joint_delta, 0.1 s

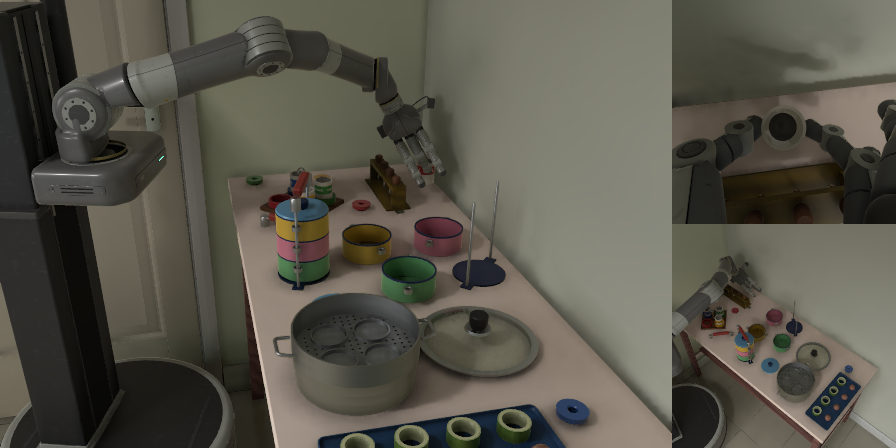R joints -6 69 54 67 113 -61 -7, 786 390 91, 50 7 -87, 13 -99 0, 41, tips 0 -34 175, 30 106 170, 0 30 178, -30 105 171. Torso joints 732. Base. Camera 700 -1322 707, -8 90 -43, 100 9 -1

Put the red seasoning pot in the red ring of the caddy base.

R511435501575526477564485t500512497i500492505m500482495r500495503
